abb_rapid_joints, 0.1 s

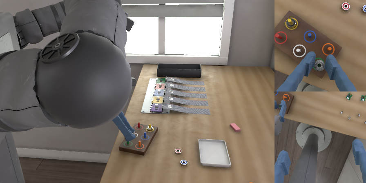R joints 104 33 -71 127 -111 130 -138, 327 -94 293, 0 0 -100, 19 -98 0, 124. L joints 106 24 -122 135 -148 86 -86, 417 79 57, 43 0 -90, 0 -100 0, 20. Camera 384 -683 560, 8 91 -42, 99 -10 -3
T_ROB_R: MoveAbsJ [103.8,32.9,-70.9,127.3,-110.7,129.5,-138.1], vmax, fine, tool0;
T_ROB_R: g_MoveTo 124.0;
T_ROB_L: MoveAbsJ [105.5,23.7,-122.0,135.0,-148.0,86.2,-85.9], vmax, fine, tool0;
T_ROB_L: g_MoveTo 20.4;

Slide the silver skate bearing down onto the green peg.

T_ROB_L: MoveAbsJ [105.2,23.7,-122.3,134.8,-148.5,86.0,-85.8], vmax, fine, tool0;
T_ROB_L: g_MoveTo 12.2;
